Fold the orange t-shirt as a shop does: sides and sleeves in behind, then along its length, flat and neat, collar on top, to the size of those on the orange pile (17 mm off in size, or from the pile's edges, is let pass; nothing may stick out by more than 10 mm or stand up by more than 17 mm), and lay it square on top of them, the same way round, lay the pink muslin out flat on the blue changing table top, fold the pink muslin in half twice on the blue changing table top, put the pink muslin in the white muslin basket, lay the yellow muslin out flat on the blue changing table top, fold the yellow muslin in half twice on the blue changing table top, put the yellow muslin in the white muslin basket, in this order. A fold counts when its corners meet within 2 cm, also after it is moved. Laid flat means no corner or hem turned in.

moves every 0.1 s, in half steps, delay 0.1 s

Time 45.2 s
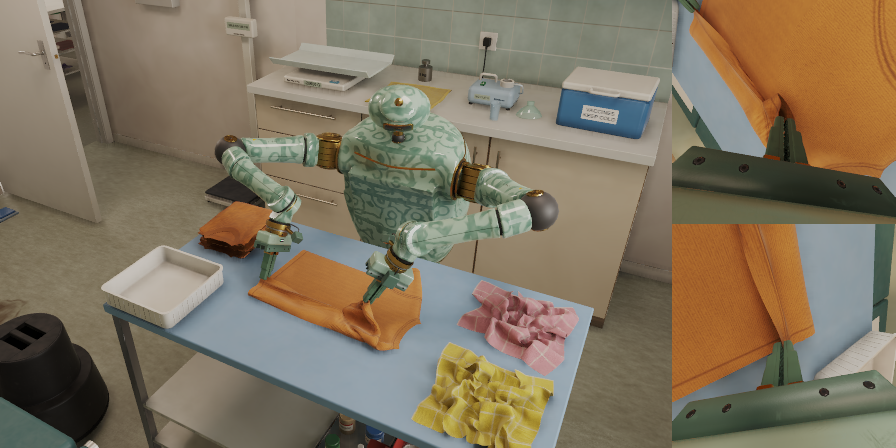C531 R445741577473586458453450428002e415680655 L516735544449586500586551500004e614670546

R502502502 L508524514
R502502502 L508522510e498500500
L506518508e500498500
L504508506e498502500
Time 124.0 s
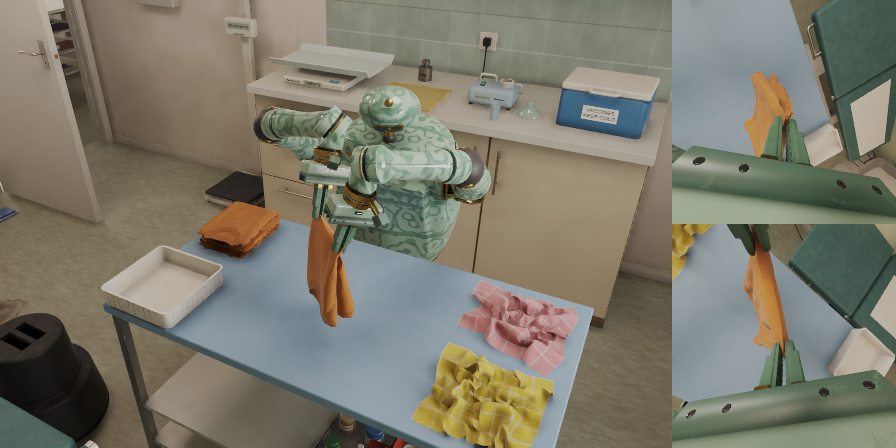C531 R485676548482592464412469463006e451647623 L498678517467595498412469464007e572647558

R470496482496480508500 L492496492496478508500
R470496482496480508500 L492496494496478508500
R470494482494480508500 L494494496496480508500
R472494484494480508500 L492494496496480508500
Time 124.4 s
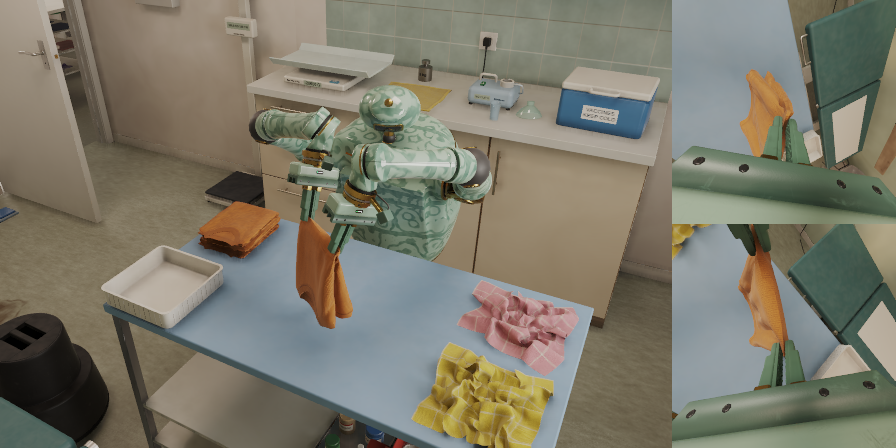C531 R479675544483590460420464453006e448647623 L496677515463593490420463453007e575647558

R474496484496480506500 L492496496496480506500
R474498482496482506500 L492498496496482506500
R476498482494482506500 L492498496496482506500
R478496484494482506500 L492496496496484506500
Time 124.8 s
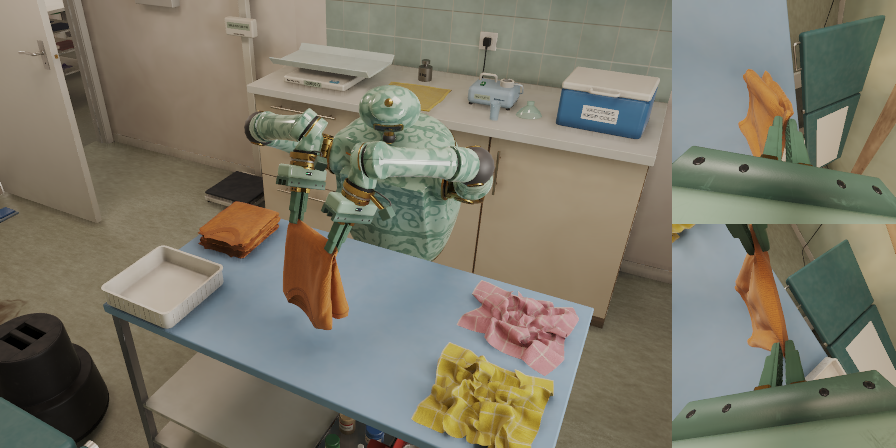C531 R473675541485588455429459443006e445649624 L494677514461590482429458443007e577646558

R478496484494484504500 L492496496496484504500
R478496484494484504500 L492496496496484504500
R478498484496484504500 L492498498496484504500
R480496484496486504500 L494498498496484504500
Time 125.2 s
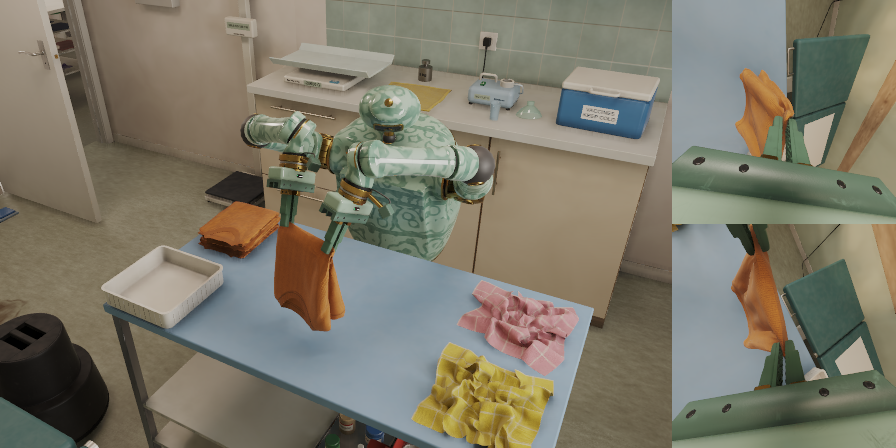C531 R468674537488586450438454436006e442651625 L492676513460588475438454436007e577646558

R482496486494486504500 L494496498494486504500
R482498486494486504490 L492498498496488504500
R484498486496488504500 L492498498496488502500
R486498488496488504500 L492498498496488502500
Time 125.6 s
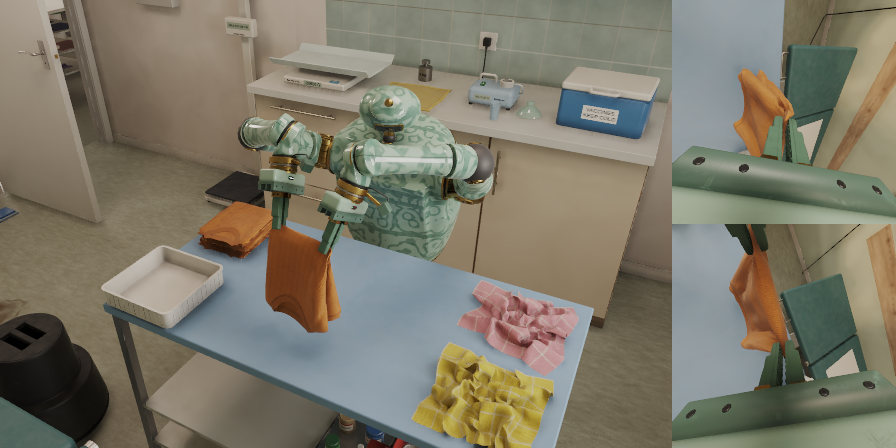C531 R464674533491584446447450432005e440653625 L491676512461586468446450432007e577645559

R488498488496488502500 L494498500496488502500
R486498490496490502500 L494498500496490502500
L496498500498494502500
hold
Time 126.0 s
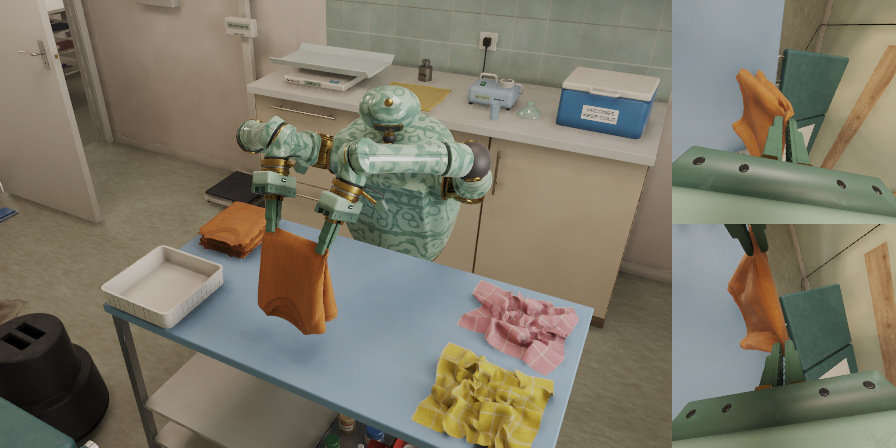C531 R461674530494582443453448429005e439655625 L489676512463585462453447429007e575644560

hold
hold
hold
hold
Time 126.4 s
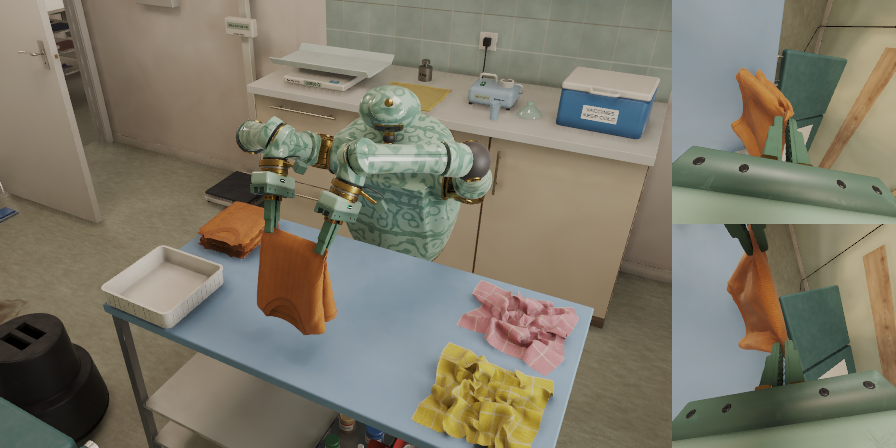C531 R460674530494582443454447429005e439655625 L489676512462584462454447429007e575644560

hold
L502498502
hold
hold
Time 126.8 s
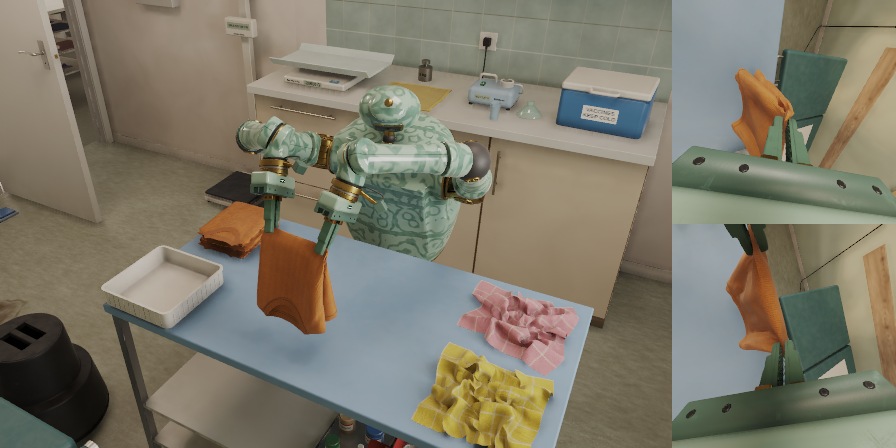C531 R460674530494582443454447429005e439655625 L489676512462584462454447429007e575644560

hold
hold
hold
hold
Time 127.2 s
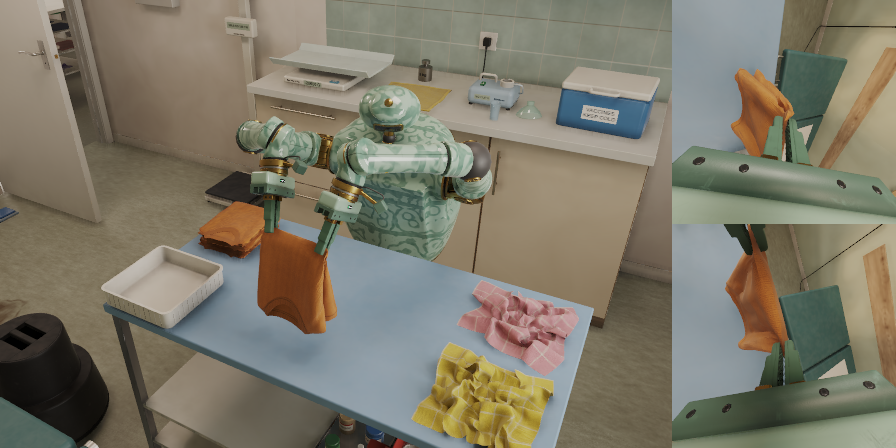C531 R460674530494582443454447429005e439655625 L489676512462584462454447429007e575644560

hold
B499498500
B497494501
B494489502
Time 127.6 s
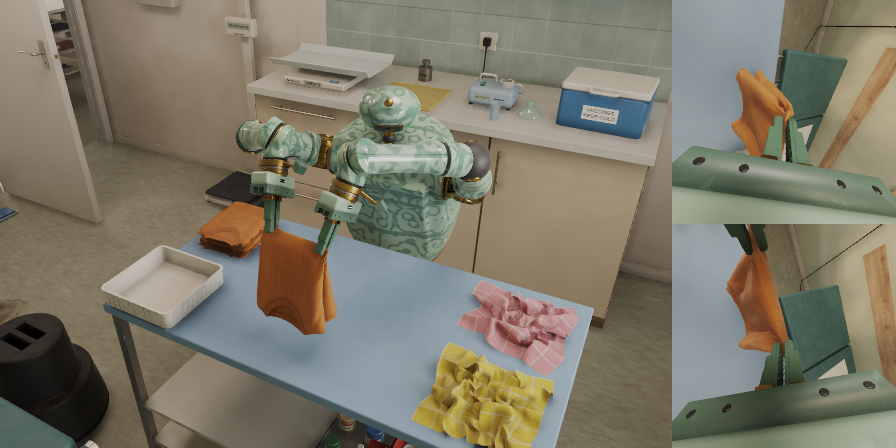C531 R460674530494582443454447429005e438655625 L489676512462584462454447429007e575644560

B491484502
B488479503
R500498502500498500500 B486474504
B484470505
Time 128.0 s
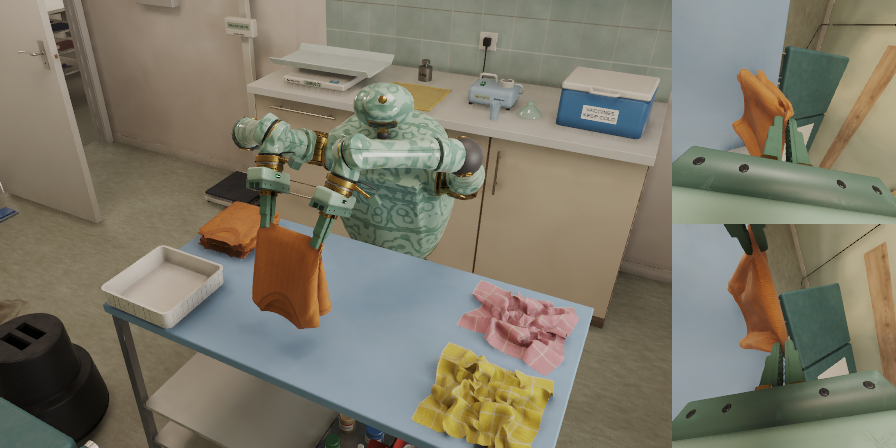C531 R457674537495582443454447428005e435655630 L485676519463584462454447428007e572644566

B481465506
B479461506
B477457507
B475454507
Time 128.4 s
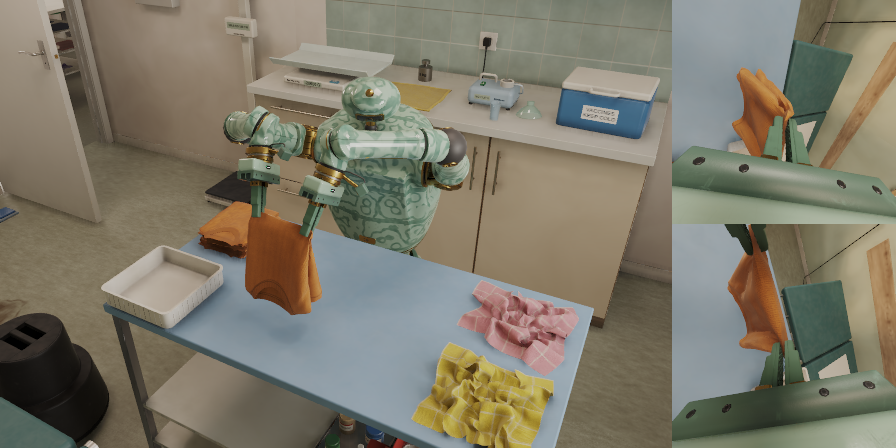C531 R449674550496582443456447427005e427655642 L478676532463584461456447428007e564644580

R500498502 B473451508
B472448508
B472448508
B471447509
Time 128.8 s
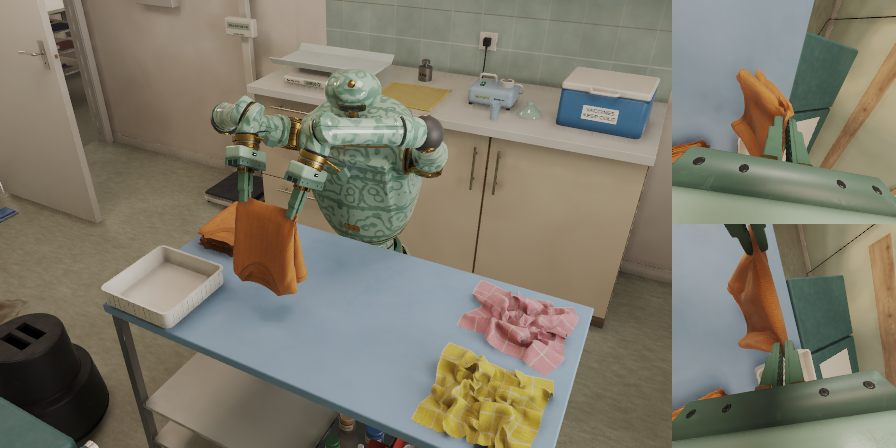C531 R439674568498582443458447426005e415655659 L468676551464584460457447427007e554644600

B470445509
B470444509
B471445509
B471446508
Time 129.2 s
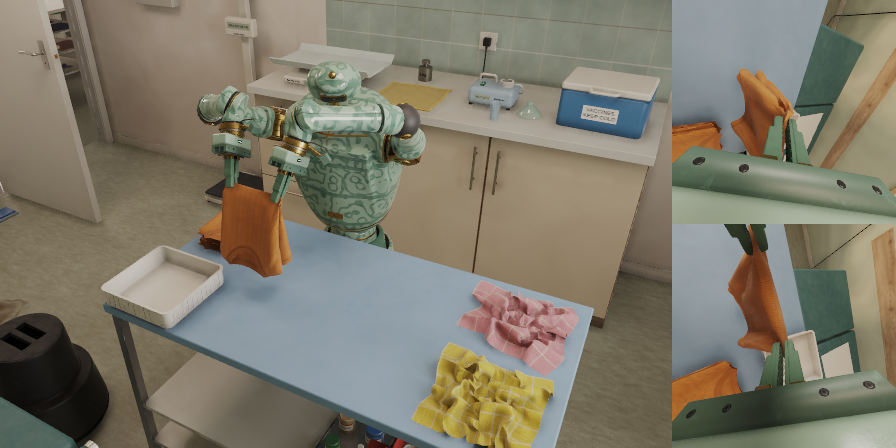C531 R427674587499582443459447425005e401655677 L457676571465584459459447426007e541644623

B471447508
B472449508
B474452508
B475454508
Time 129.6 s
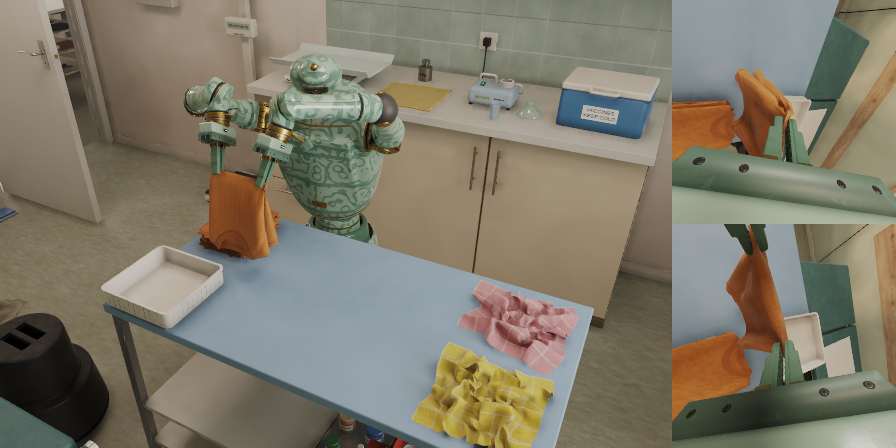C531 R414674607501582443462447424005e383655699 L444676592467584458461447424007e525644648

B477457507
B479460506
B481465505
B483469505
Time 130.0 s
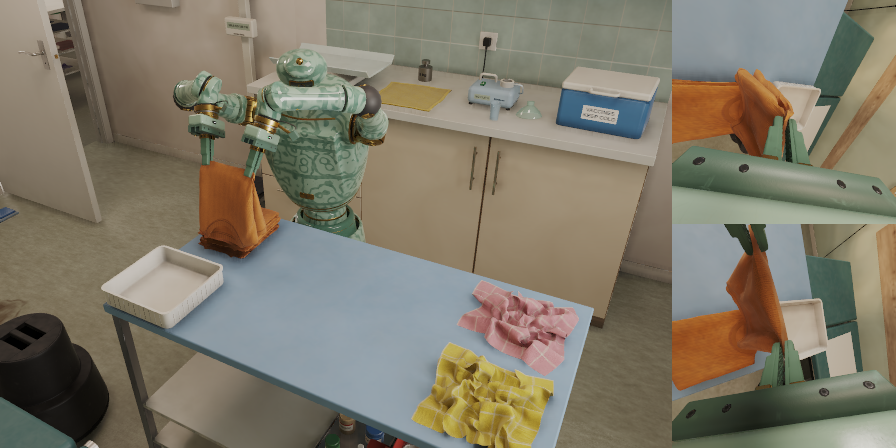C531 R406674619502582443463447424005e374655709 L436676605467584457463447424007e517644661

B486473504
B489479503
B491483503
B493489502
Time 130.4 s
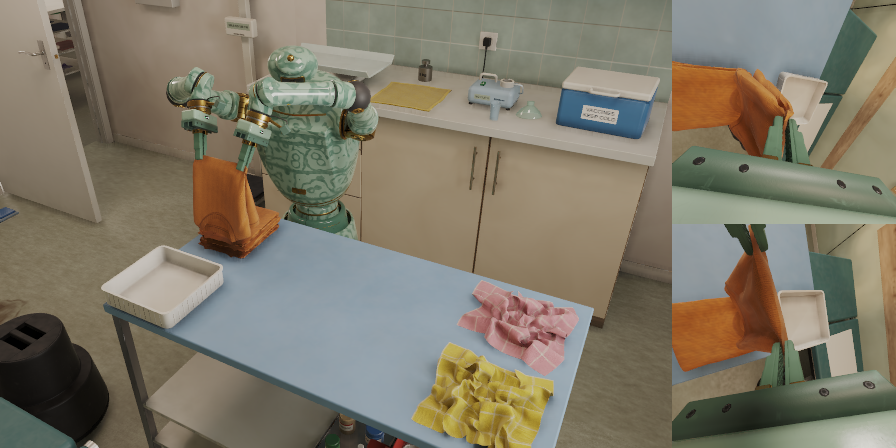C531 R399674628502582443464447423005e366655719 L430676614468584457463447423007e509644673

B496494501
hold
hold
hold
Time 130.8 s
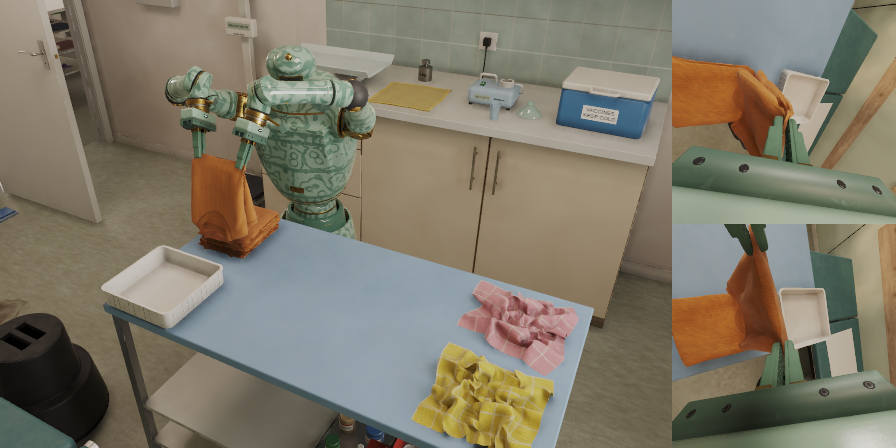C531 R399674629502582443464447423005e365655720 L429676615468584457464447423007e508644674

hold
hold
hold
hold
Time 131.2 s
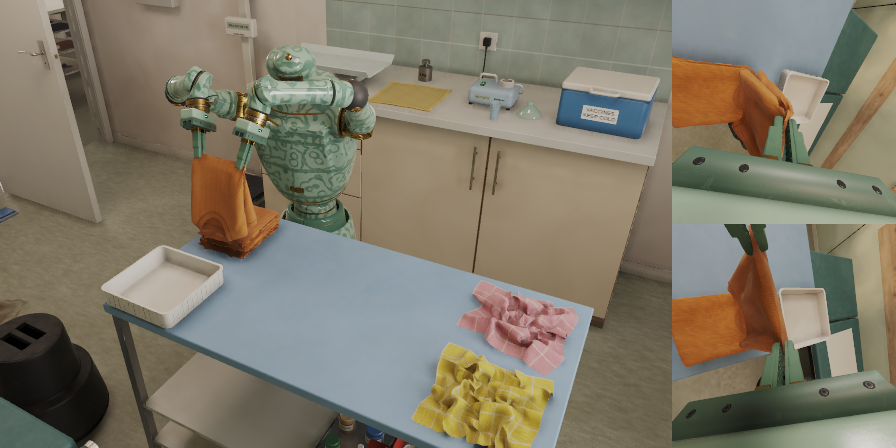C531 R399674629502582443464447423005e365655720 L429676615468584457464447423007e508644674

hold
hold
hold
hold
hold
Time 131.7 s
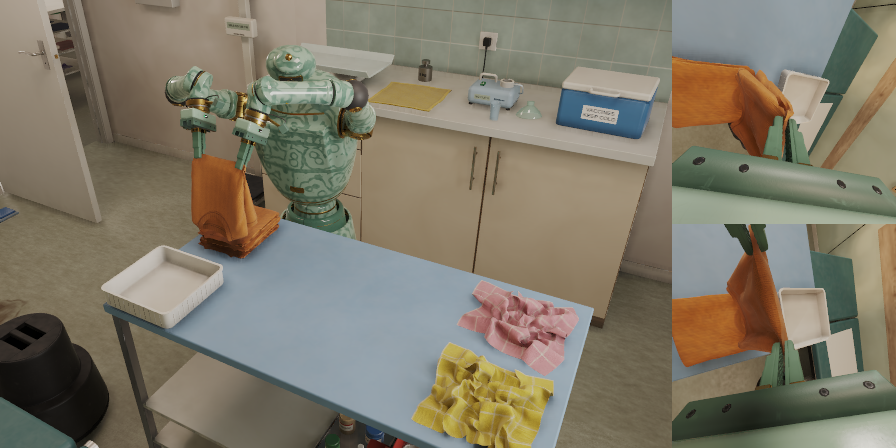C531 R399674629502582443464447423005e365655720 L429676615468584457464447423007e508644674

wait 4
R498498494498500502500 L498498494498498500500
R494500488496500504500 L494500488496498502500
R492500484 L492500484496498502500
R492500482496498502500 L492500482496500502500
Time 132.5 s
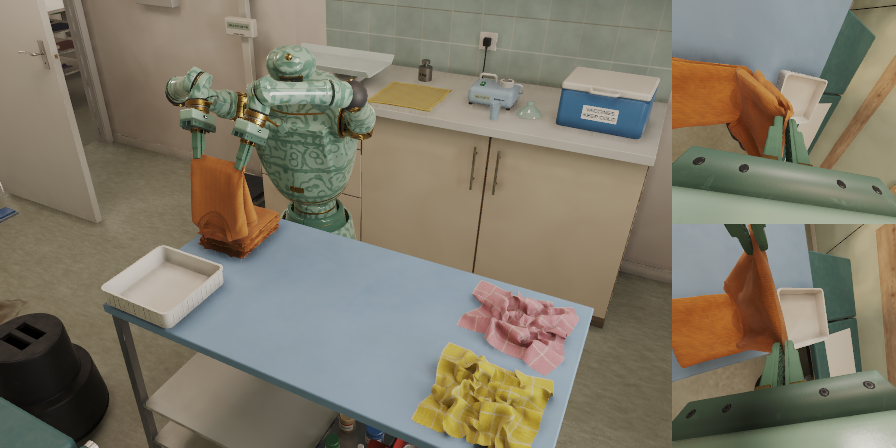C531 R398674628501581442465446424005e366656720 L429676613468584456465446424007e507645674

R492498482496498502500 L492500482496500502500
R490500482494500502500 L492500482496500502500
R490500482 L490500480494500502500
R490502482496500502500 L490502480
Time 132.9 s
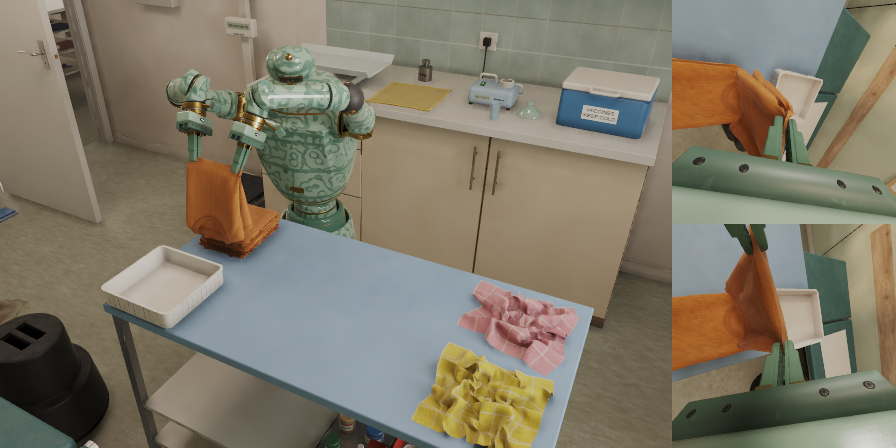C531 R396674624501580440465444425005e367657718 L427677610467582454465444425007e505646673

R490502480496500502500 L490502480496500502500
R490504478494500504500 L490502480496498502500
R490506478 L490506478496498502500
R488510476496500502500 L488512476496500502500
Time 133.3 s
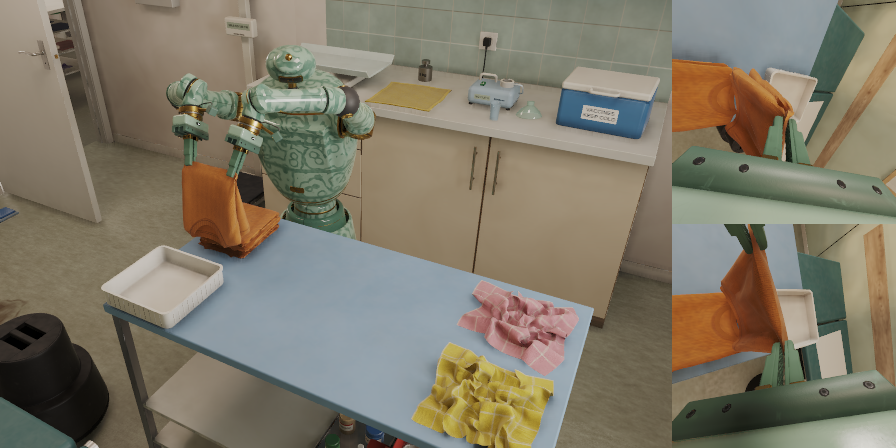C531 R394675619499578437466441427005e368658717 L425677605466580451466441427007e501649672

R488516476496500502500 L488516476496500502500
R490520478496500502500 L490520478496500502500
R494524486 L492522486496500502500
R496528492 L496528494
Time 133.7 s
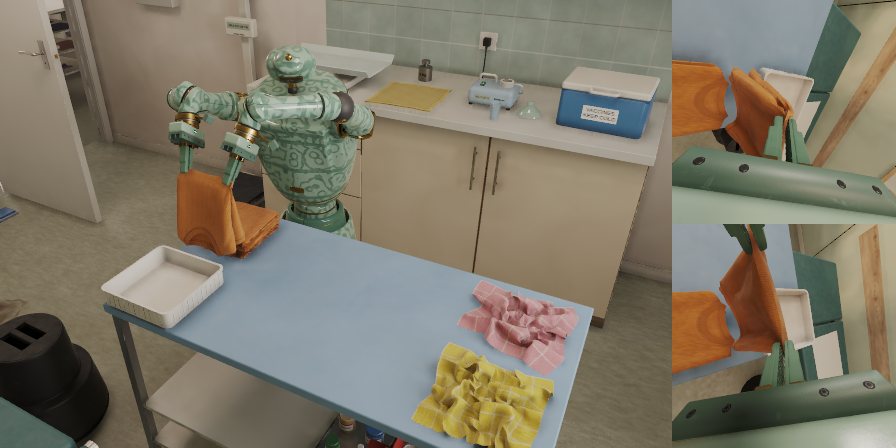C531 R391679614498577436467439428005e370661714 L422681600465579449467439428007e498652671

R498532498 L498532496
R500532500 L500532498
R502522506 L502522504
R504508512 L506508512
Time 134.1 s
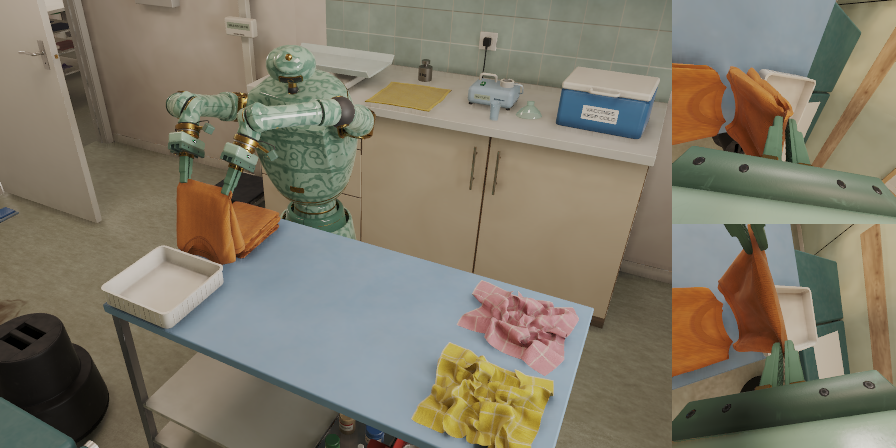C531 R391686613498576435467439428005e368665714 L421688598465578449467438429007e498655669

R510498524 L512498524
R516498534 L516498534
R520498542 L520498540
R522498546 L520498546
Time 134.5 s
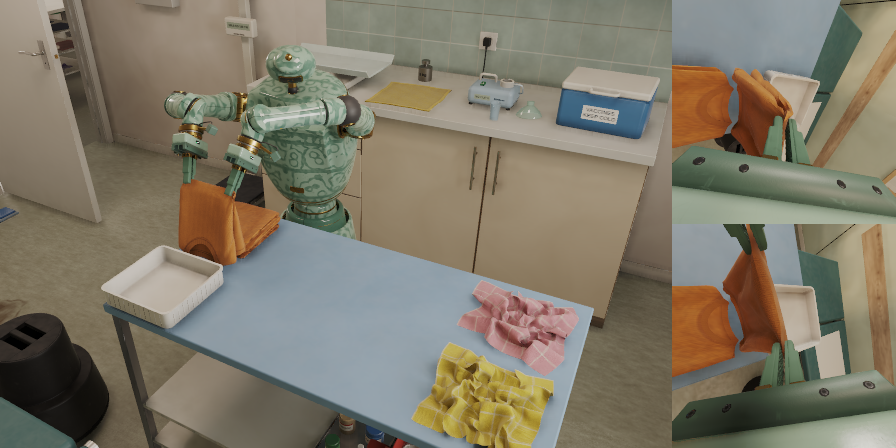C531 R392687617498576435467438429005e364665716 L423689602465578448467438429007e504653669

R520498546 L520498546
R520500544 L520498544
R520502542500498500500 L520500540500500500500
R518504538 L518506538
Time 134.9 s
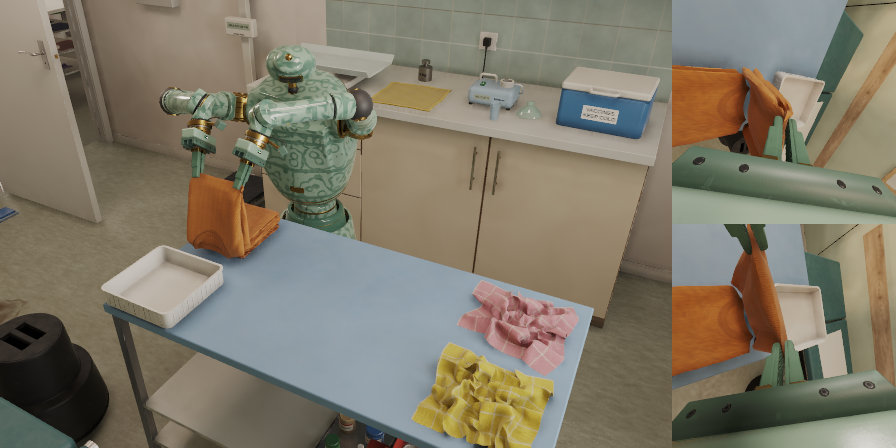C531 R397687626498576435467438429005e358663720 L427689612465578448467438429007e513650670

R516508538498500502500 L516508536
R516512538 L516512536500500500500
R516514538 L516514536498500500500
R518516536 L516514534
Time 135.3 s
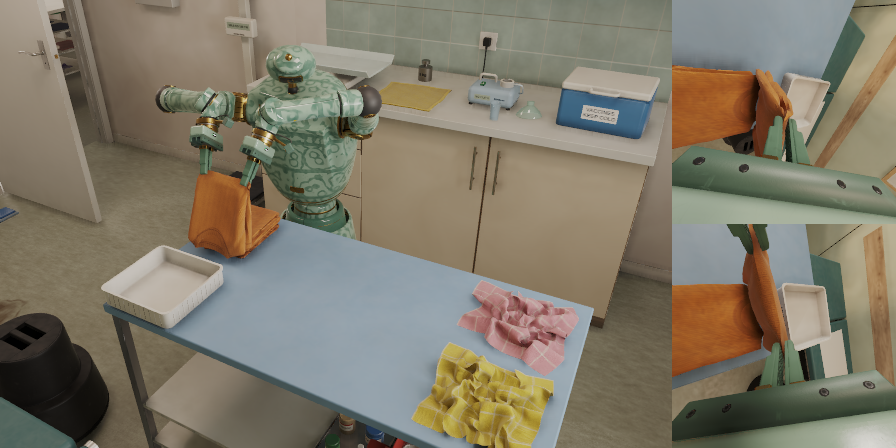C531 R400689634498575434467437430005e354663724 L431691619464578448467438429007e519648672

R516516536 L516516534e522492508
R516516534498500500500 L514516532500500500500e520492508
R516518534 L514518532
R514520534 L514520532498500500500
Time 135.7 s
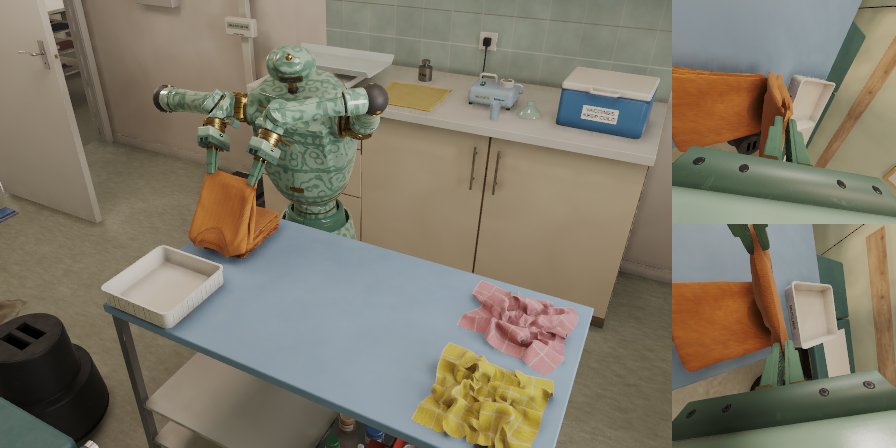C531 R404693641498575434467437430005e352663726 L434695626464577447467437430007e524647673

R514524532500498502500 L514522532
R514524530 L514522530
R514524530 L512522528
R512524528498500500500 L512522526500500502500
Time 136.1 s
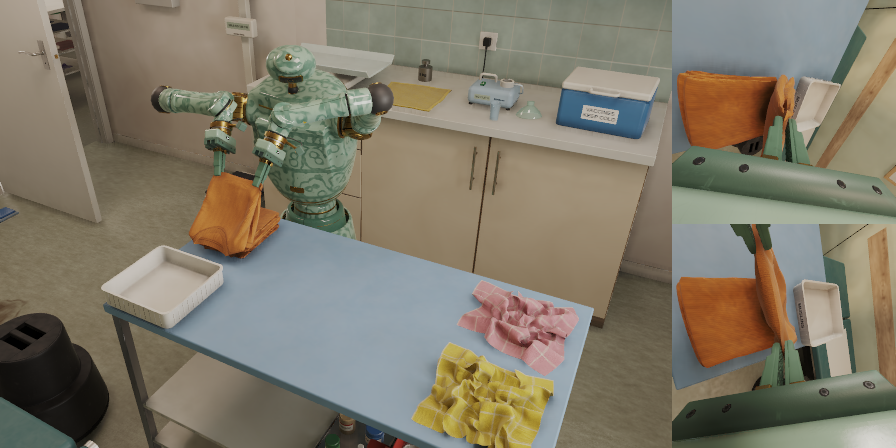C531 R407698648498574433468436430005e349664728 L437699633464576446468436431007e527647673

R512526526 L512524524
R512526524500500502500 L510526524e510520490
R510526524500500502500 L510526522498500500500e510522488
R510528522 L510526520e506516492
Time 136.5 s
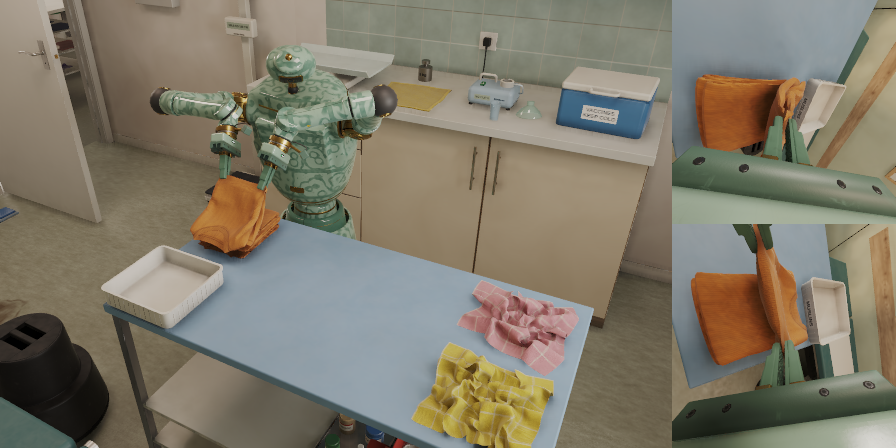C531 R409703653497574432468435431005e348666728 L439705638463576446468435431007e530649673

R508528522 L508526520
R508528520 L508528520e502516492
R506526516 L508526516e504524488
R508526516498500502500 L508524514e504520490
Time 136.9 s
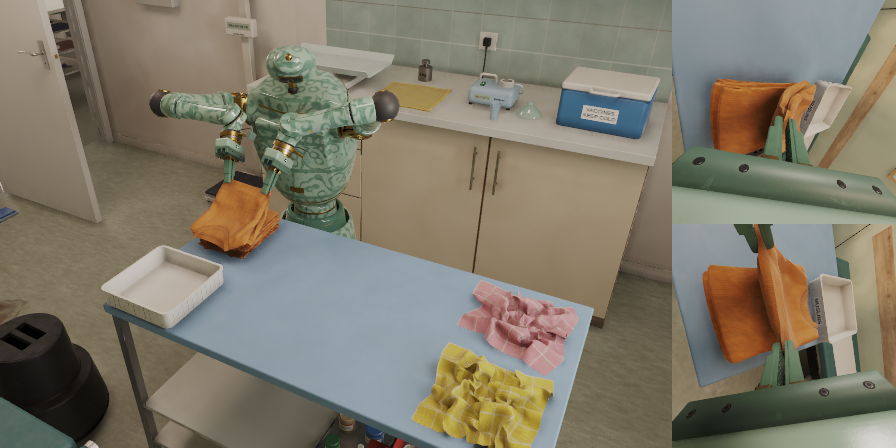C531 R411710658497573432468435431005e347668728 L441711642463575446468435431007e532652671

R506526514 L506524514498500500500e498516492
R506526514 L506526514e496512494
R504526512 L504526512e502514492
R504524510 L504522510e498522490
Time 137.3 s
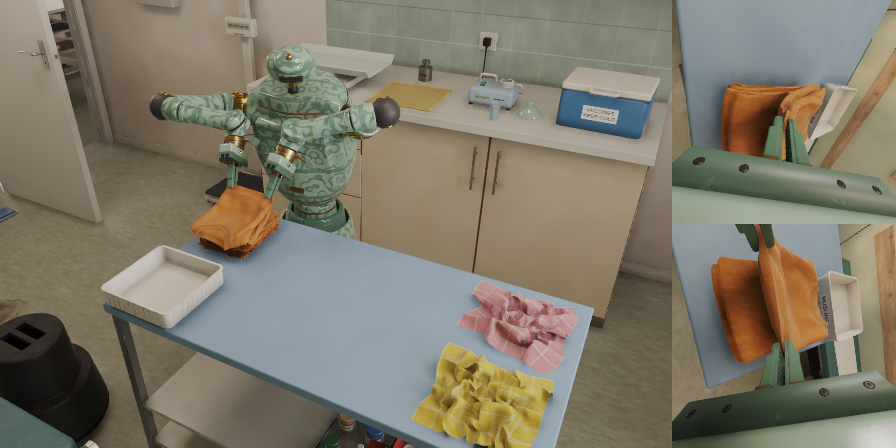C531 R412715661497573431469434432005e347670727 L442716645463575445468434432007e532656669

R504524510 L504522510e498522490
R504524508498500500500 L504522508e498524490
R504522508 L504522508498500502500e500520492
R504520508 L504520506
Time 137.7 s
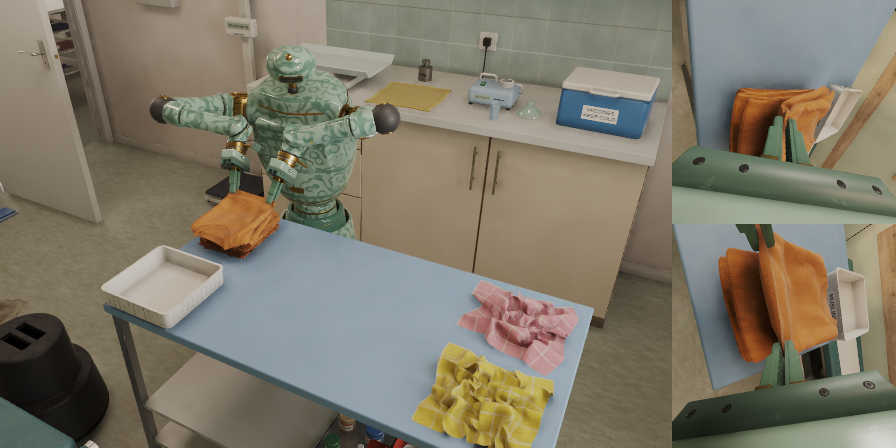C531 R413721662497572431468434432005e347673726 L443722647463575445468434432007e532661666

R504520508 L504518506
R502518506 L502518506e496520492
R502516506498500502500 L502516506e498524494
R502516506 L502514506e500518494
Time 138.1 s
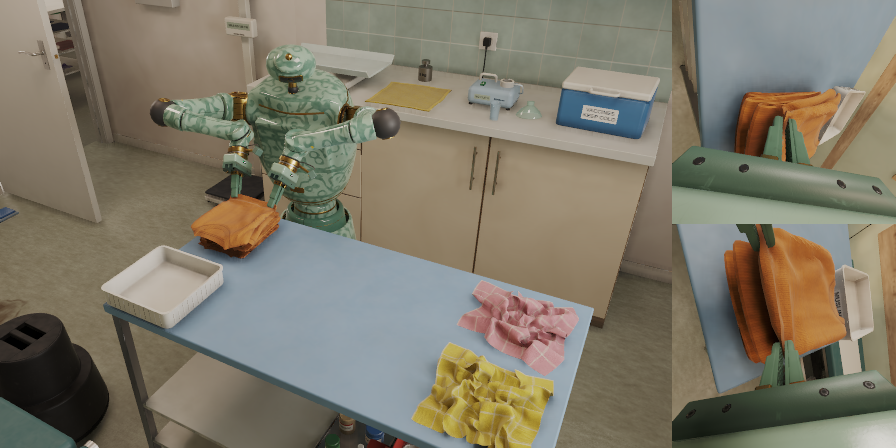C531 R413725664497572431468434432005e347675725 L443726648462574444469433432007e532664665

L502508504e500514496
hold
hold
hold
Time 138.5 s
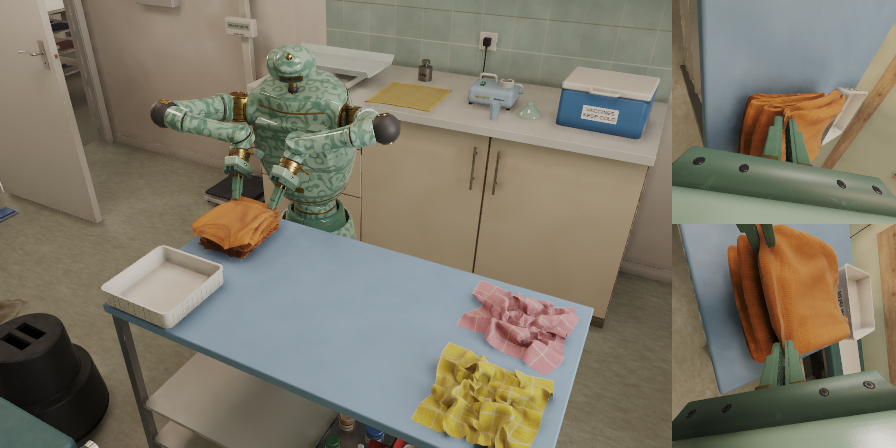C531 R414727664496571430469433433005e348676725 L444728648462574444469433433007e532667664

L500500500
R500496500 L500496500
R500486498502500500500 L500484498
R500472498504500498500 L498472496502500498500
R500464498504502498500 L498464494504502498500
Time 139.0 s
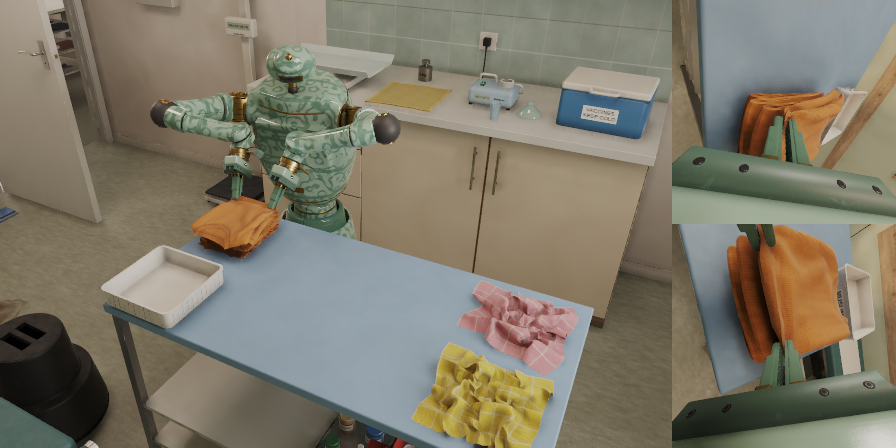C531 R414726664496572431469433433005e348675725 L444726648462574444469433432007e533666665

R498458496504502498500 L496460494504502498500
R498452494506502498500 L496456494504502498500
R496450494506502498500 L494452492506502496500e504474510
R496448492506502498500 L494450490506502496500e502470512
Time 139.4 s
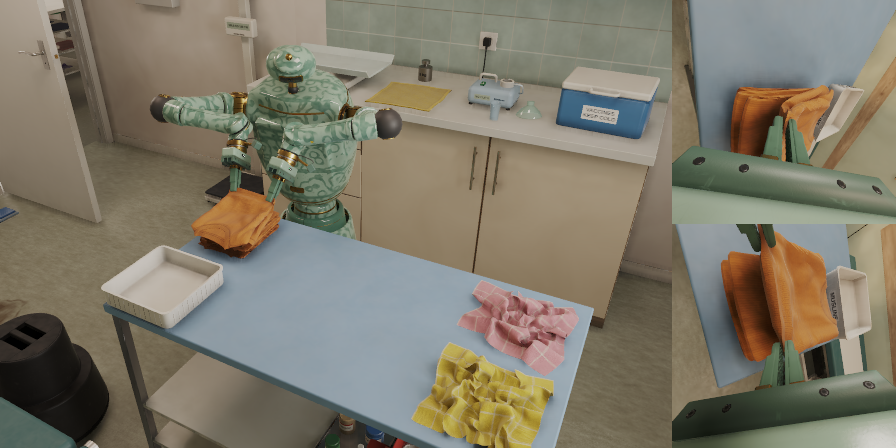C531 R413718663497575433466436430005e348671726 L443718646463576447467436431007e534663666

R496444490506502496500 L494446488508504496500
R494442488508502496500 L494446486510504496500
R492440484510504494500 L492444484512504496500
R492442482512504494500 L490444482512502494500
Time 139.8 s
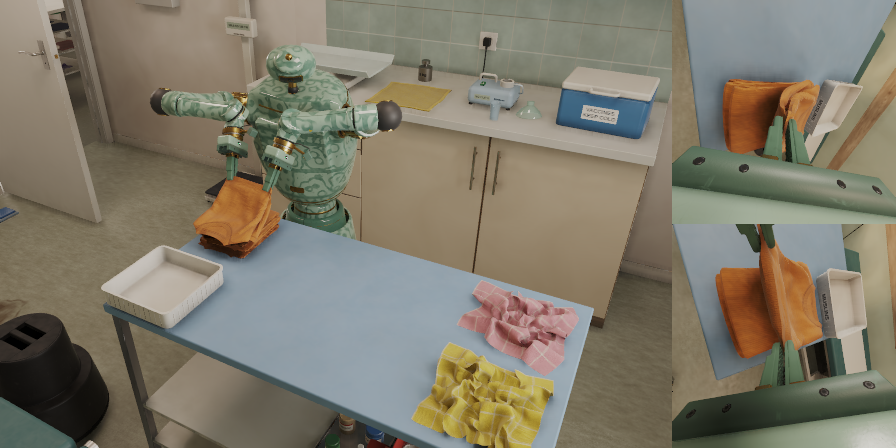C531 R412706661497578438464441428005e349665728 L442707644464581453463441428007e533658668

R492440480514502492500 L490442480512502494500
R492442480514502492500 L490442480512504494500
R492442482512504492500 L492446480512504492500
R492446482512504494500 L492446482512502492500
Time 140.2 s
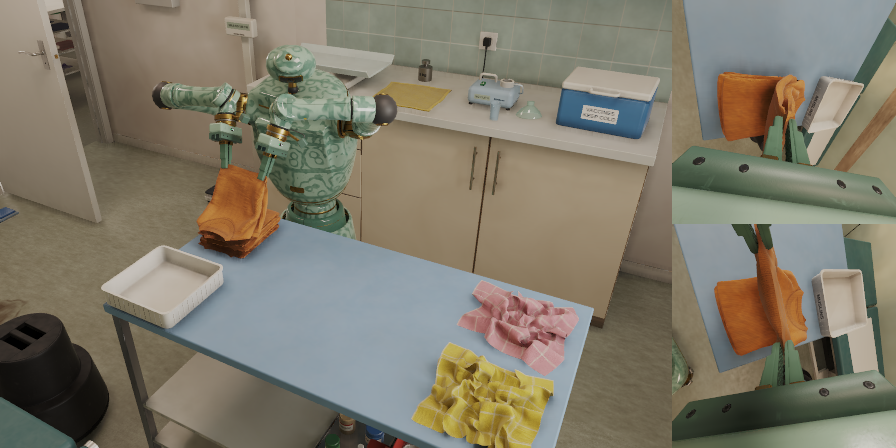C531 R410693656501585447458452423005e353659727 L439694639468587462458451423007e527652670

R492446484512504494500 L492448484512502494500
R496450486512502494500 L494450484512502494500
R496452486510502492500 L494454486510502494500
R496458488510502494500 L494460488510502494500
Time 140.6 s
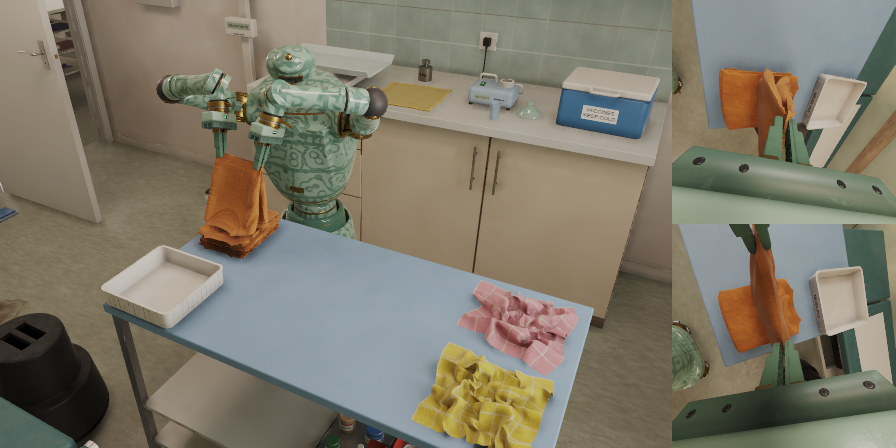C531 R409683652503589454455460420005e357654727 L438685635471591470455460420007e522649671

R496462488508502494500 L494462490510502494500
R496468490508502496500 L496466490508502496500
R496474492506502496500 L498474494504502498500
L500486498502502498500
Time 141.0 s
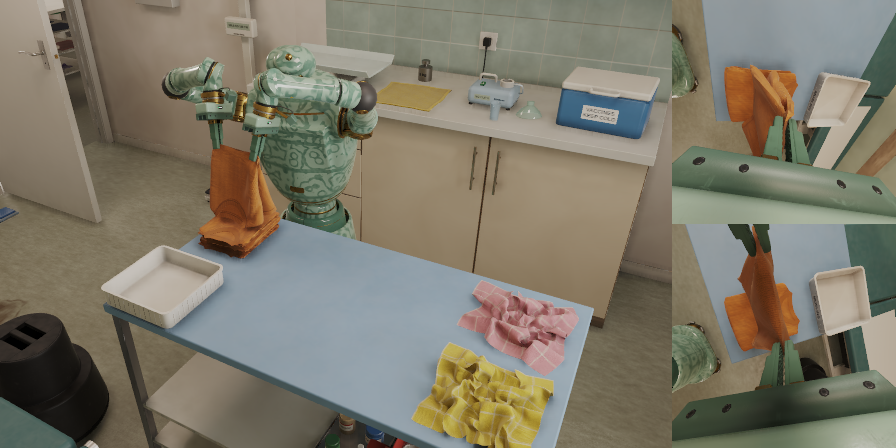C531 R408674649507592461452468418005e363650725 L437676632475594478452468418007e513645674

hold
hold
R500498502
hold
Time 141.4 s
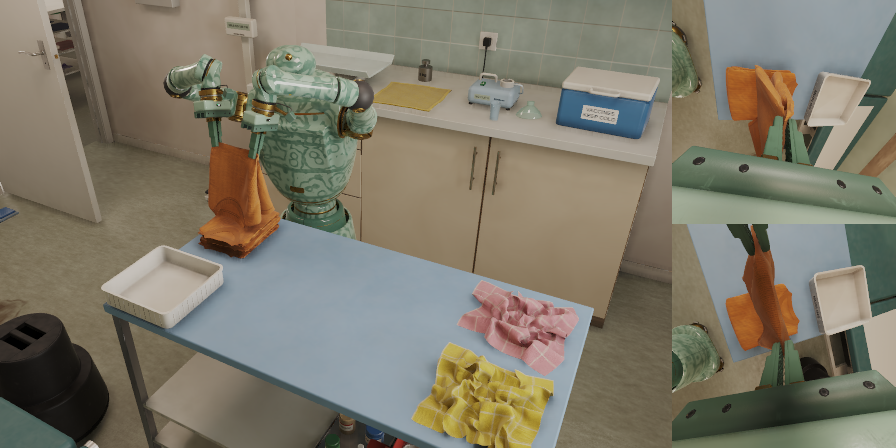C531 R407674649507592461452469418005e363650725 L437675632475595479451469418007e512644674

B501501500
B502504500
B503507499
R504500500502500500500 B504510499
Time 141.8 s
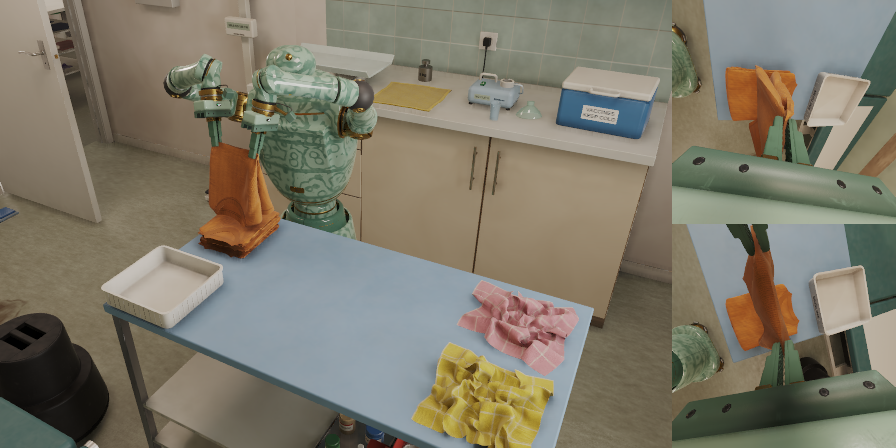C531 R408673649507592461452469418005e364650724 L437675632476595479451469418007e513644673

B505513498
B507516498
B509519498
R500498500 B510522498
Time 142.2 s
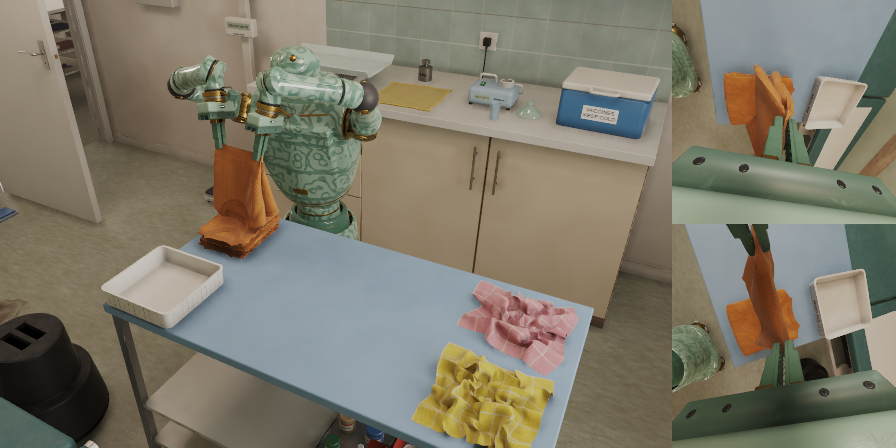C531 R412674645507592462451470418005e368650721 L440675628475595479451469419007e517644669

B511525497
B512527497
B513530496
B514532496
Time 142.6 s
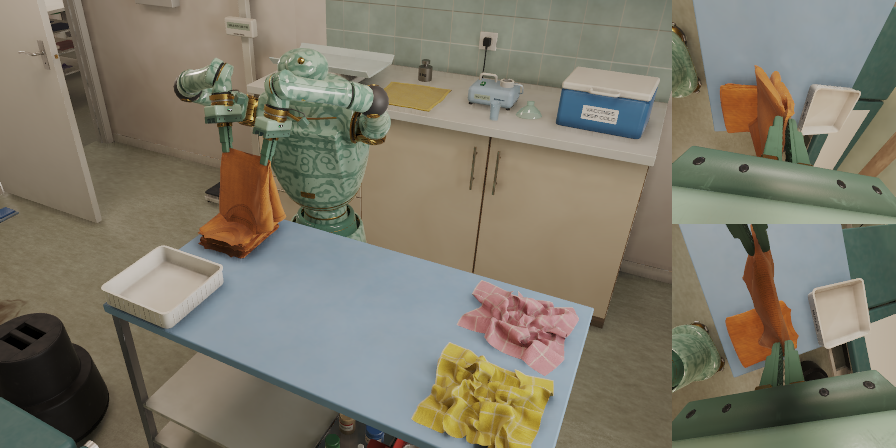C531 R419673636507592462450470419005e378650711 L448675619475595479450469419007e526644658

B515535496
B516536496
B517538495
B518540495
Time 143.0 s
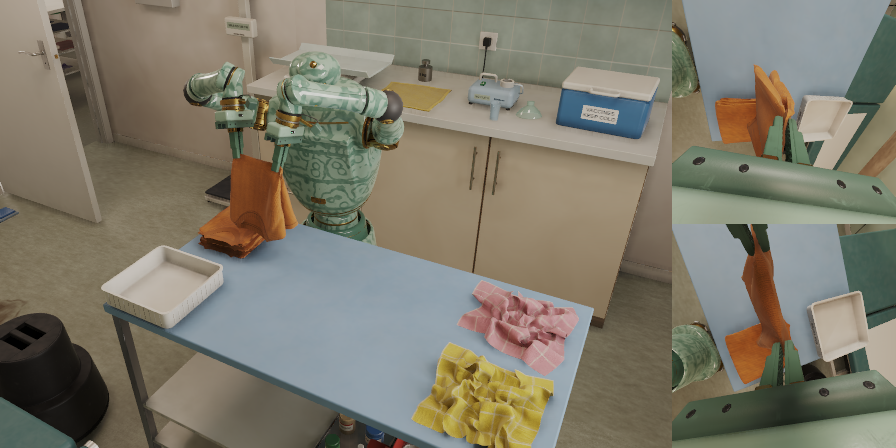C531 R428674627506592462450470419005e386650704 L457675609475595479449469420007e533644649

B519542495
B519544495
B520545495
B520545495
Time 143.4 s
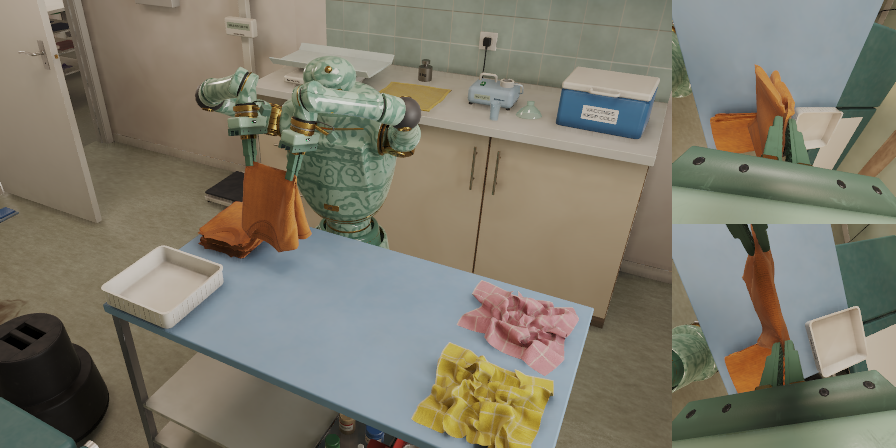C531 R439674614506592461448470420005e398650691 L467675596475595480448469420007e545644634

B520545495
B521547494
B521547494
B521547495
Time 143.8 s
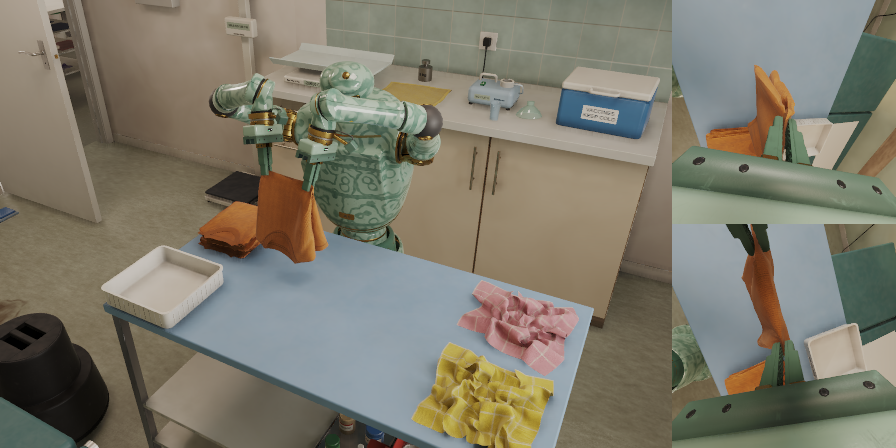C531 R451673599505592461447470421005e412650677 L479675581474595480447469421007e558644618

B521547495
B521546495
B520546494
B520546494
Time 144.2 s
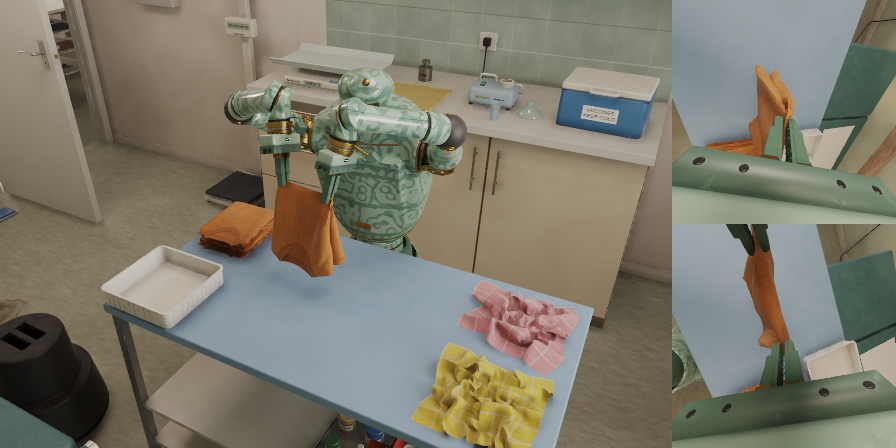C531 R464674584504592461446470422005e426650663 L492675565474595481446469422007e570644601

B520545495
B519543496
B518541495
B518540495
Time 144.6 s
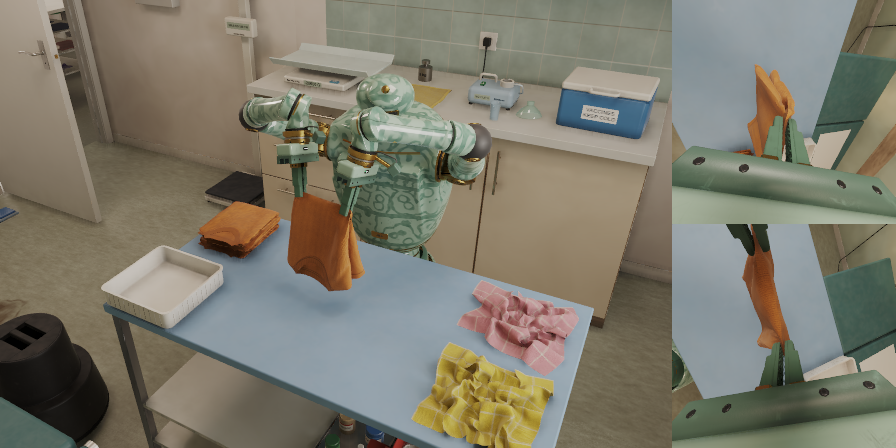C531 R476674569504592461445470422005e439650649 L503675550474595481444469423007e582644585

B517539495
B516537496
B515534496
B515532496
